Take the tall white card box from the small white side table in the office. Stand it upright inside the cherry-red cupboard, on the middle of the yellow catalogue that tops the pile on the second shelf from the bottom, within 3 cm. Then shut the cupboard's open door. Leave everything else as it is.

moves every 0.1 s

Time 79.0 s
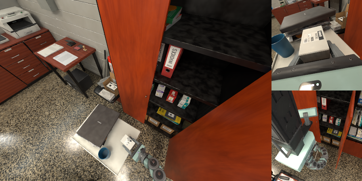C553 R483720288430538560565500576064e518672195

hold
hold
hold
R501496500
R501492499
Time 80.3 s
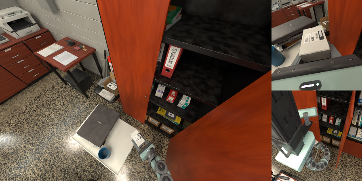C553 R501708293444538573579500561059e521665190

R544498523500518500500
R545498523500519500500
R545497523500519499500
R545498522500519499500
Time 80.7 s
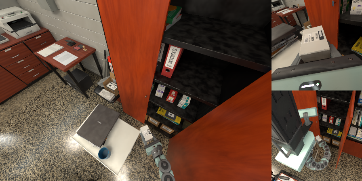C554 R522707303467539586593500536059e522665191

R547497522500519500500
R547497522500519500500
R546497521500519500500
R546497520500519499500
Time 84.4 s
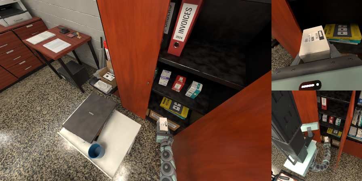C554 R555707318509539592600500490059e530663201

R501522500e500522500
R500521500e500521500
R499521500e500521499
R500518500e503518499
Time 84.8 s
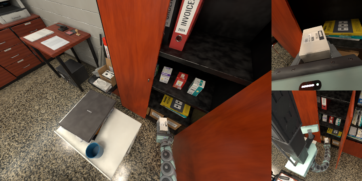C553 R555707318509539592600500490059e530662201

R501514500e505514498
R501508500e503509499
R500504501e500505500
R500501501e499502501
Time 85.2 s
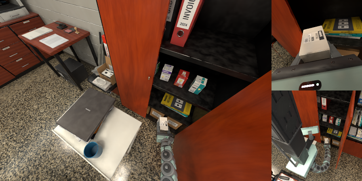C554 R555705319509539592600500490059e531661200

Re499501500
hold
hold
hold
B502502497
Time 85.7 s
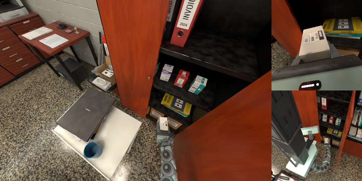C554 R555705319509539592600500490059e531661200

B509510485
B521520469
R500499503501500500500 B531529453
B538535443
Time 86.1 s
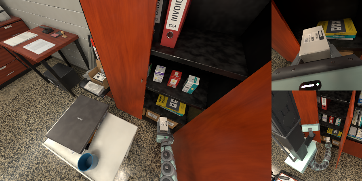C553 R556705318509538592600500490059e531662199

R500500501 B542538438
B541537440
B536533447
B528525458
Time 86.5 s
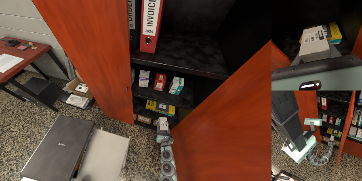C553 R555705319509538592600500490059e531662199

B517515474
R501500498
hold
hold
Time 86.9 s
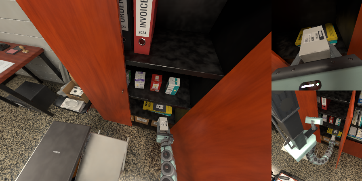C554 R555705318509538592600500490059e530662201

hold
hold
hold
R501500508
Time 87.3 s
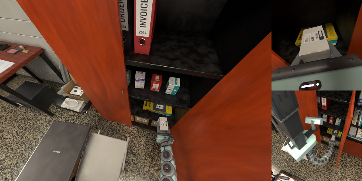C554 R556705319509538592600500490059e530662200

R501499519
R502499535
R503499545
R504500553
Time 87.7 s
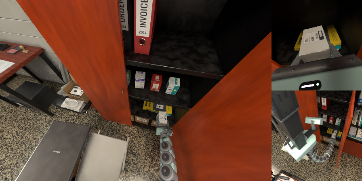C554 R557705334509538592600500491059e535662212

R505499557
R505500558
R505500557
R506503557
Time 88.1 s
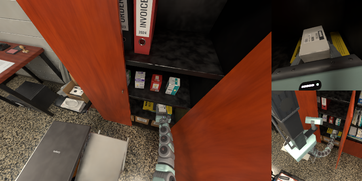C554 R558705355509538592600500491059e536663235

R505503557
R505503554
R504504549
R503505539
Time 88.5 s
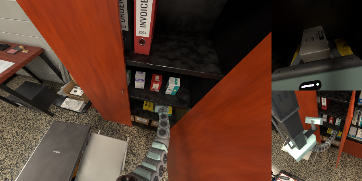C553 R560706379508537592600500491059e531664260

R502505529
R503508516
R502508508
R501506503
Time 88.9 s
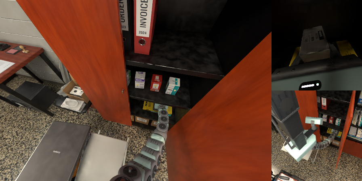C553 R560709386509538592600500490059e529663271

R500503502
hold
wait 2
R500501499
R500502499
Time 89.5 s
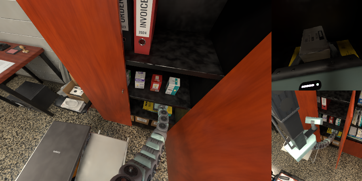C553 R560710386509538592600500490059e529663272

R500503499
hold
hold
R500503499500500500516
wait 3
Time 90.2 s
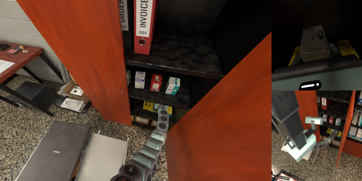C553 R560710386509538592600500490066e529663272

hold
R499500501
R499500499500500500517
R499499493
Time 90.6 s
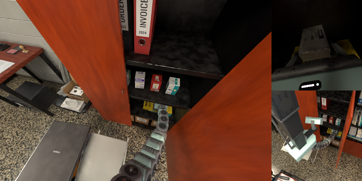C553 R560710386509538592600500490084e529663272

R499498485
R498495473
R497492463
R497491455
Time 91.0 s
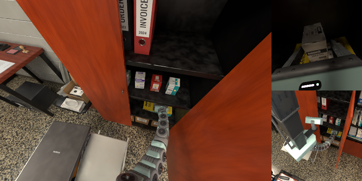C553 R560708376509539592600500490092e530665260

R496491453
R495490455
R495491458
R496494467
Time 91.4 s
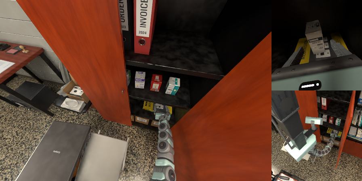C554 R558704358509539592599499490092e537661238

R497495479
R499497490
R499499497
R499499500
